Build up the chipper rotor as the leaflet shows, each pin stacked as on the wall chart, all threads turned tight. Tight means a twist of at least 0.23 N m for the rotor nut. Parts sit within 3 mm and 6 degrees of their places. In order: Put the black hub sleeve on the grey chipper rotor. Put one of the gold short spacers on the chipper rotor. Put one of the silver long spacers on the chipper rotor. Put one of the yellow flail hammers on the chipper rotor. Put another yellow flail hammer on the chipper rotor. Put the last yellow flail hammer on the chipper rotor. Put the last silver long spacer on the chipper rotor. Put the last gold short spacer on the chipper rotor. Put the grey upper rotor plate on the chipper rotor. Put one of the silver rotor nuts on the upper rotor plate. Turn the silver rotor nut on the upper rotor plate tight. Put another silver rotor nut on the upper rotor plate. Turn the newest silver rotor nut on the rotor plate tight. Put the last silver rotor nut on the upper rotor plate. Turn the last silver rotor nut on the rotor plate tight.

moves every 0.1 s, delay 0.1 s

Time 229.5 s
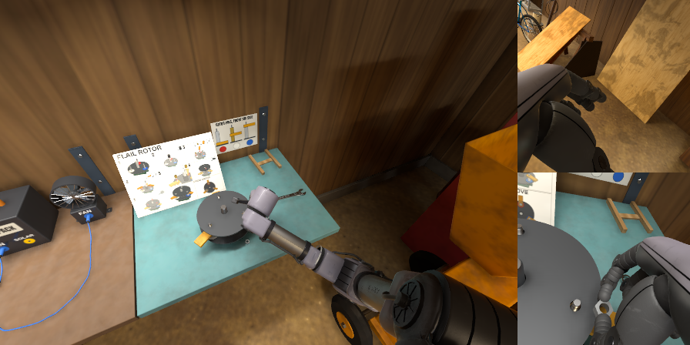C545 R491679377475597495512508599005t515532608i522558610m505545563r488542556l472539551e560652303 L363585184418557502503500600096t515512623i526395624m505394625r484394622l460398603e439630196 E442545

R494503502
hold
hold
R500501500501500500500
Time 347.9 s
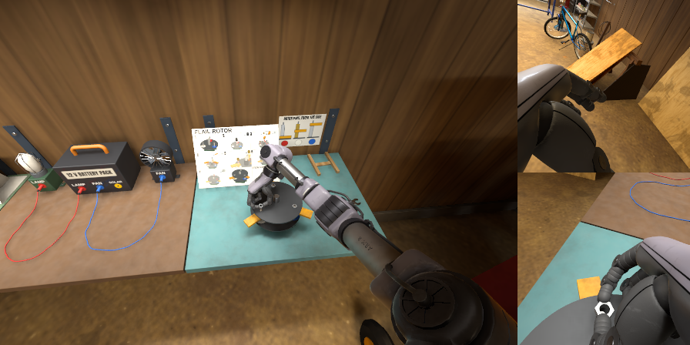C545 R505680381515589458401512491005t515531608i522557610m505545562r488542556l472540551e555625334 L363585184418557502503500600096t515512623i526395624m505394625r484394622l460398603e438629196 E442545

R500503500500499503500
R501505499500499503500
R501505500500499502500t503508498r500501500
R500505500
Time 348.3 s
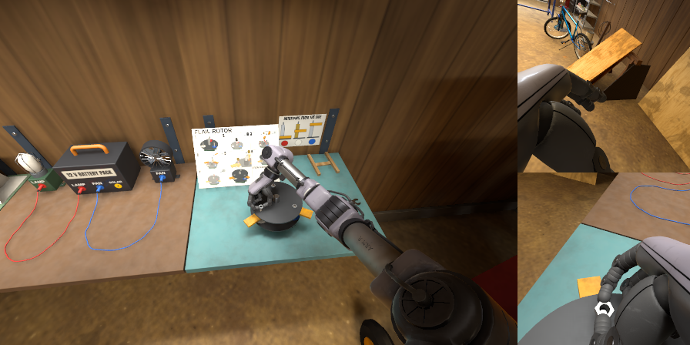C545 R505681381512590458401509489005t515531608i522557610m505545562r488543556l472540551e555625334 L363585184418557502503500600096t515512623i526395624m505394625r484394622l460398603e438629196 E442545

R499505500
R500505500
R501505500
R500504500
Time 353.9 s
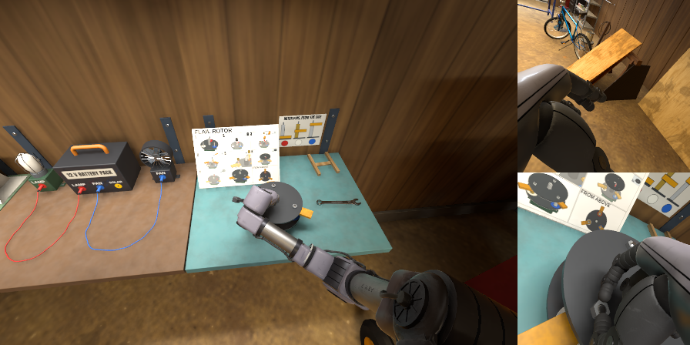C545 R506683382498600500551501586006t515531607i522558609m505545563r488543556l472540550e549651305 L363585184418557502503500600096t515512623i526395624m505394625r484394622l460398603e438629196 E442545

R500501498500526498500t501500500i500501500
R500501499500506499500t501499500
R500501500500490499500i500501500
R501502500500469500500t500498500i500501500
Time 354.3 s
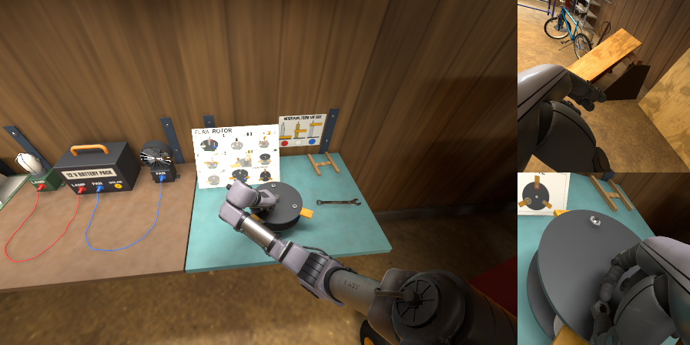C545 R506683382499600500573501568006t516531608i522559609m505545563r488543556l472540550e544650305 L363585184418557502503500600096t515512623i526395624m505394625r484394622l460398603e438629196 E442545

R501501501500451500500t500497500i500503500
R501500501500441500500t500496500i501505500
R500499502500439501500
R499499502500439501500t500499500i500503500m500499502r500499502l500499502
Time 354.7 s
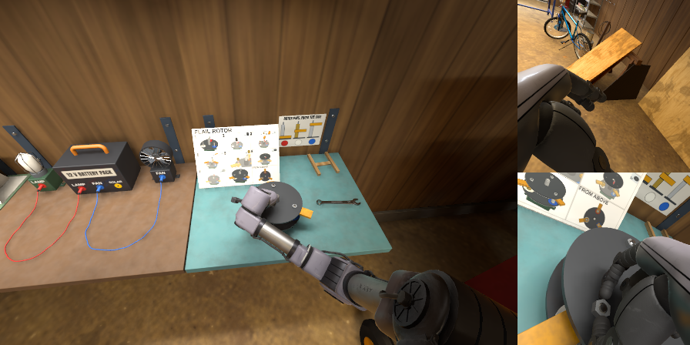C545 R506684382501600499510501599012t516527608i522563609m505545563r488543556l472540550e568650306 L363585184418557503503500600096t515512623i526395624m505394625r484394622l460398603e438629196 E442545

R498499501500438501500m500499506r500499505l501498505
R498499500500441502500t500500501i500501501m500498507r500497506l501498506
R498499500499444502500m500499507r500498506l500498505
R499499500499447502500m500500505r500499505l500499504
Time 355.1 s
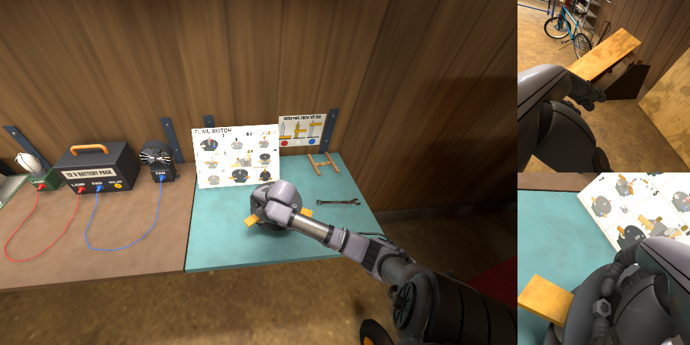C545 R506684382501600500430501571013t516527608i523566609m505543569r489540561l473538556e589635318 L363585184418557503503500600096t515512623i526395624m505394625r484394622l460398603e438629196 E442545

R499499501499450501500m500500504
R499499501500450501500
R498498500499449501500m500500501r500500501
R498498499499448501500
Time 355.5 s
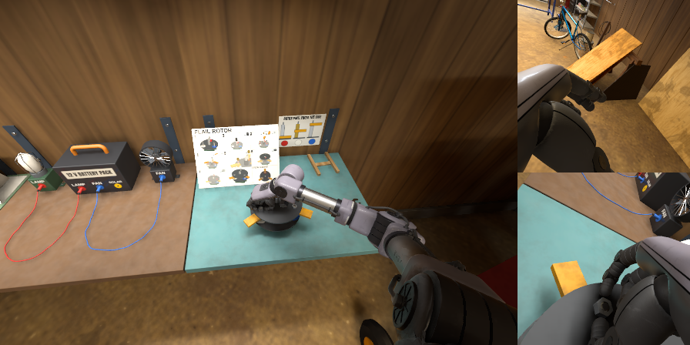C545 R506684383501600501400501505013t516527609i523566610m505543574r489540565l473537559e584628327 L363585184418557502503500600096t515512623i526395624m505394625r484394622l460398603e438629196 E442545

R498498499499443501500
R498499498499443501500t500501500i500498500l500500501
R497498497499461501500t500505500i500495500
R498498497499483500500i500495500
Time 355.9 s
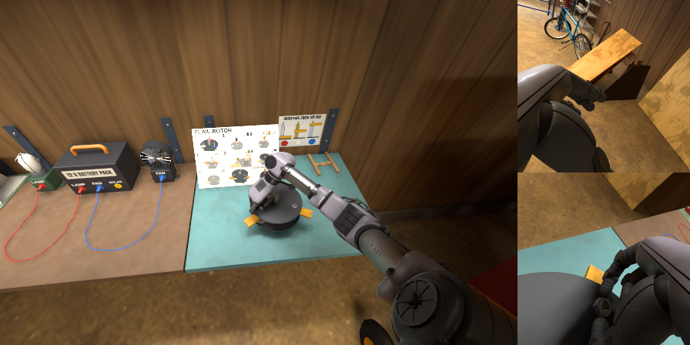C545 R505684382499600501426499433012t516527609i522565610m505543574r489540566l473537559e560628332 L363585184418557502503500600096t515512623i526395624m505394625r484394622l460398603e438629196 E442545

Ri500495500
Rt500498499i500499499
Rt501501498i500498498m500500499r500500499l500500499
Rt501504498i500496497m500500497r500500497l500500497
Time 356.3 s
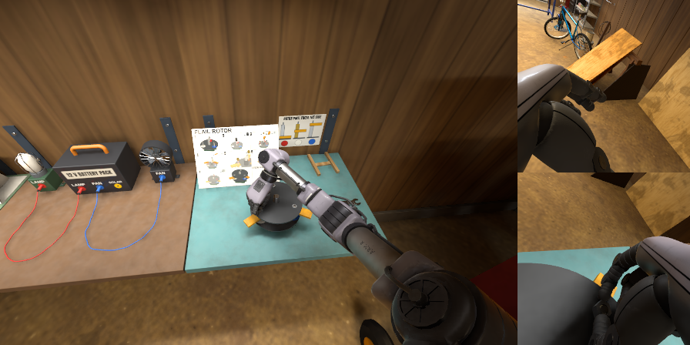C545 R505683382499600500431499428007t515530608i522560609m505543574r489540566l473537560e558628332 L363585184418557502503500600096t515512623i526395624m505394625r484394622l460398603e438629196 E442545

Rt501508498i499492497m500500497
Rt500504499i500497499m500500497r500500497l500500497
Ri500497500m500500497r500500497l500500498
R500501500500503499500i500497499m500500497l500501498
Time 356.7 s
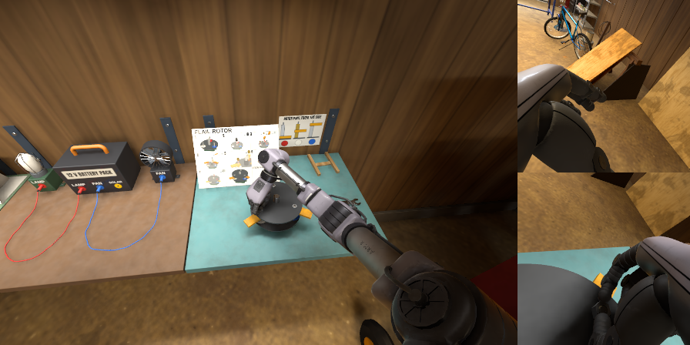C545 R505683382499600500431500428005t516531608i522558608m505543570r489540562l473537556e558628332 L363585184418557503503500600096t515512623i526395624m505394625r484394622l460398603e438629196 E442545

R500502502500523499500r500501498
R501502502500546500500
R503501501500555500500
R502501500500555500500t501504500i500494498m500501498r500501499l500501499
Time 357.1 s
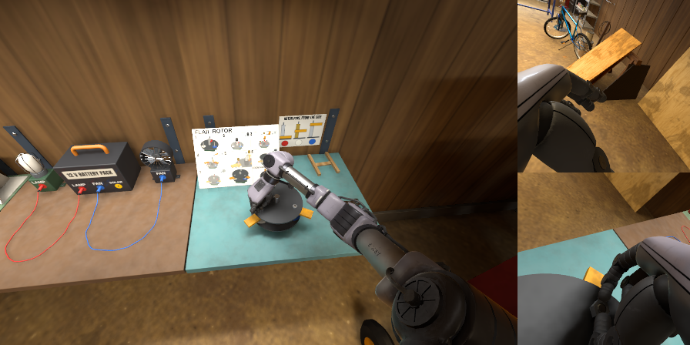C545 R505683382501600500407501464004t515532607i522559609m505543568r489541560l473538555e577628329 L363585184418557503503500600096t515512623i526395624m505394625r484394622l460398603e438629196 E442545

R501501500500553501500i499493497
R501501499500551502500t501505499i499492496m500501498r500501498l500501498
R501502499500549502500t501507498i499491495m500500498
R501502499501551501500m500500498r500501498l500501498
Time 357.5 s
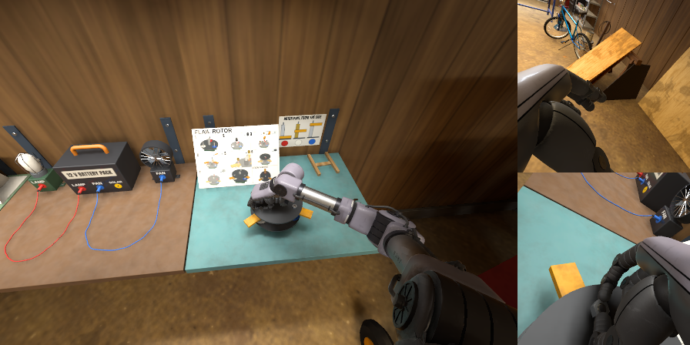C545 R505683383501600499407501538005t515532608i522559610m505544566r488542558l472539553e590631322 L363585184418557503503500600096t515512623i526395624m505394625r484394622l460398603e438629196 E442545

R501502499501554500500i499491495m500500498
R501502499501557500500
R501502499500561500500
R501502498500561500500
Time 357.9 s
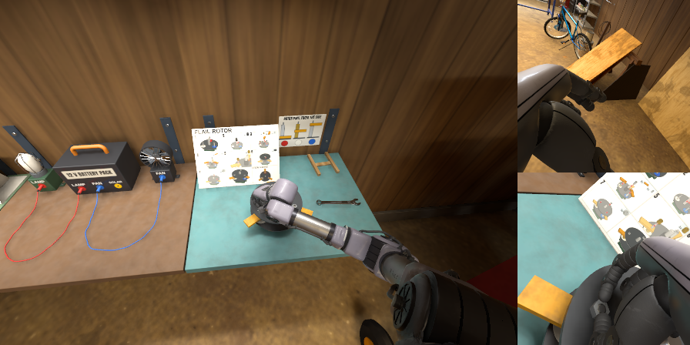C545 R506683383500600499464501593005t515532608i522558609m505544563r488543557l472540552e577646309 L363585184418557502503500600096t515512623i526395624m505394625r484394622l460398603e438629196 E442545

R501502498500561499500
R500502498500561499500
R500502498500559498500t501507498i499493496r500500499l500500499
R500501498500544498500t501503500i500497499l500500499
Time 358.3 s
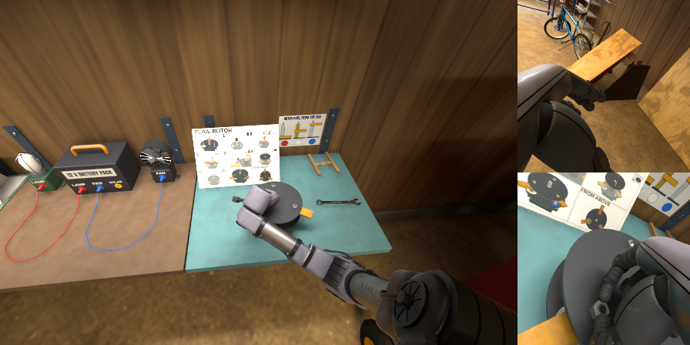C545 R507683382498600499550502586005t515531608i522558609m505544563r488543557l472540552e549651305 L363585184418557502503500600096t515512623i526395624m505394625r484394622l460398603e438629196 E442545

R499501498500526498500t501500500i500501500r500500501l500500501
R500502499500507499500t501499500r500500501l500500501
R500502500500491500500t500498500i500501500
R501501501500469500500t500498500i500502500
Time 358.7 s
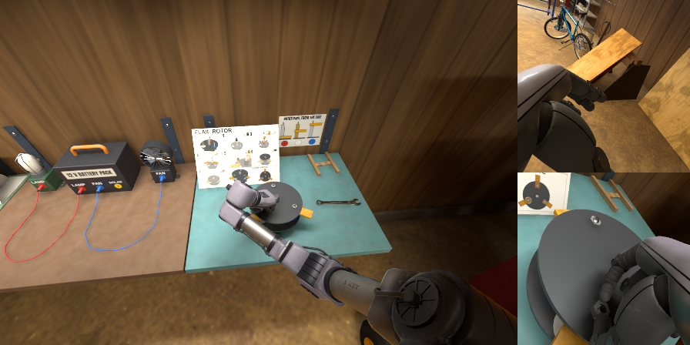C545 R506683382500600499573501568006t515531608i522559609m505544563r488543557l472540552e544650305 L363585184418557502503500600096t515512623i526395624m505394625r484394622l460398603e438629196 E442545

R501500501500450500500t500497500i500503500
R500500501501442500500t500496500i501506500m500499503r500499502l500499502
R499500502501438501500m500500506r500499505l500499504
R498499501500439501500t500499500m500500506r500499505l501498505
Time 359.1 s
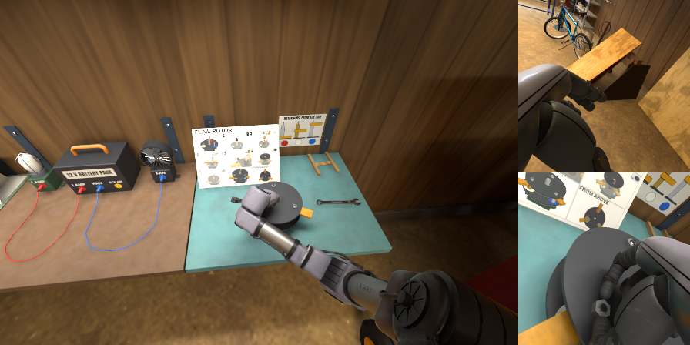C545 R506684382501600500511500599012t515527608i522564609m505544565r488542558l472539553e568650305 L363585184418557503503500600096t515512623i526395624m505394625r484394622l460398603e438629196 E442545

R499499501500438501500m500500506r500499505l500499504
R498499500499440502500m500499505r500499504l500499503
R498499500499443502500r500499503
R498498500499447502500m500500502l500500502
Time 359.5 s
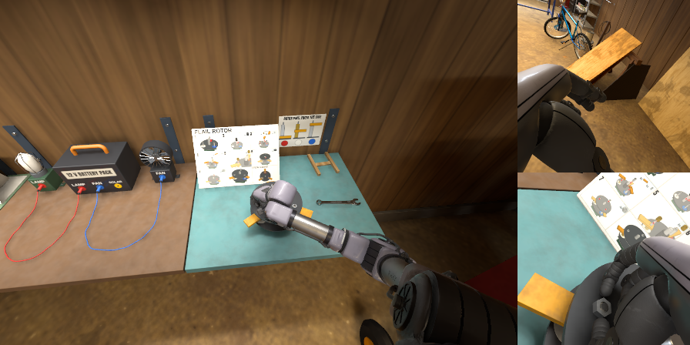C545 R506684382502600500429501571013t515527608i523566609m505543573r489541565l473538558e589635318 L363585184418557503503500600096t515512623i526395624m505394625r484394622l460398603e438629196 E442545

R499498501499450502500l500500501
R499499501499451501500
R498499500499449501500
R498498499499447501500
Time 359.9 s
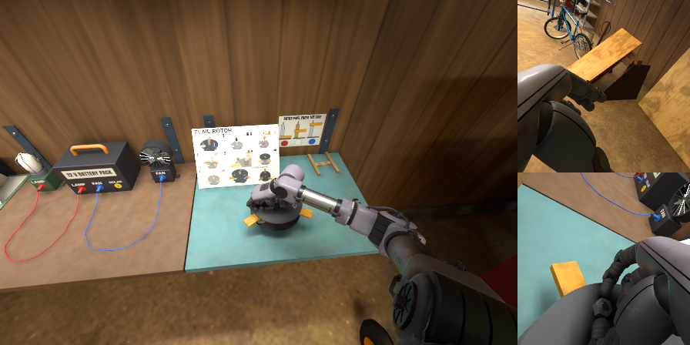C545 R506684383502600500400502504013t515527608i523566609m505543574r489540566l473538559e584628327 L363585184418557502503500600096t515512623i526395624m505394625r484394622l460398603e438629196 E442545

R498498499499445501500
R498499498499443501500
R496498497499462501500
R498498497499483500500
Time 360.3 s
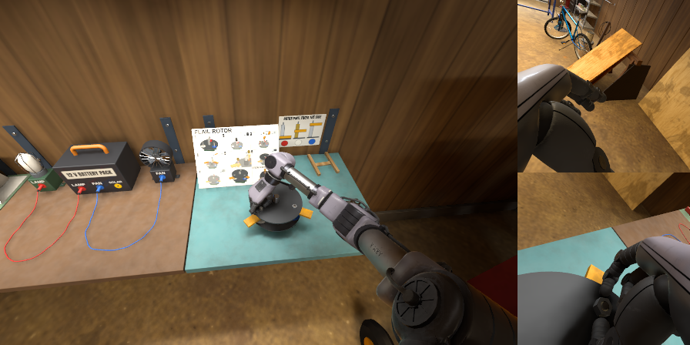C545 R505684382499600500426499433013t515527608i523566609m505543574r489540566l473538559e560628332 L363585184418557502503500600096t515512623i526395624m505394625r484394622l460398603e438629196 E442545

hold
hold
Rt500501500i500499500
R499500501500505499500t500505500i499495500
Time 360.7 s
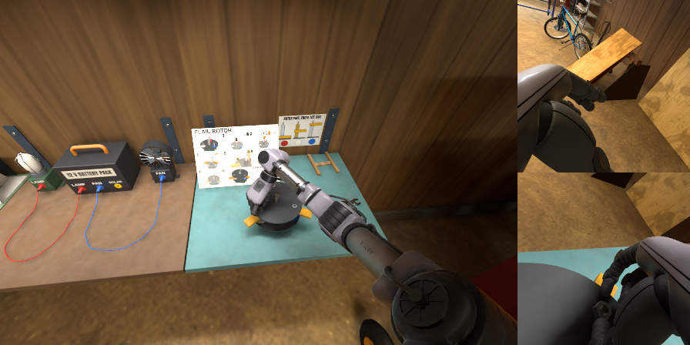C545 R505684382499600500431499428013t515527608i523566609m505543574r489540566l473538559e558628332 L363585184418557502503500600096t515512623i526395624m505394625r484394622l460398603e438629196 E442545

R500500502500526498500
R502500503500547499500i499495500
R503501500500554500500i499496500
R501500500500555501500t500502501i500499500
